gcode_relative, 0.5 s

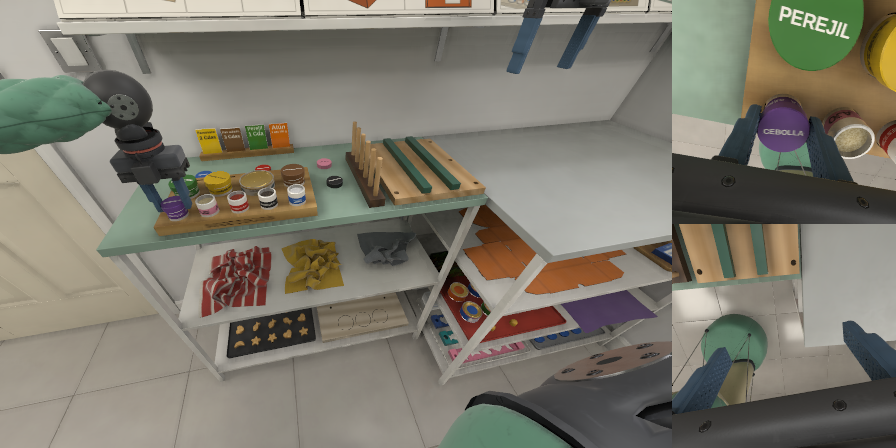R 505 -542 308, 0 0 -100, 0 -100 0, 110. L 673 150 59, 0 0 -100, -14 -99 0, 45. Base. Camera 137 -31 397, 70 -25 -67, -34 -94 0

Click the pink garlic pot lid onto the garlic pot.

T1 G91 G1 X-0.6 Y-0.1 Z0.2
T2 G91 G1 X-0.5 Y0.0 Z1.5 A0.0 B0.0 C0.0 S54.5
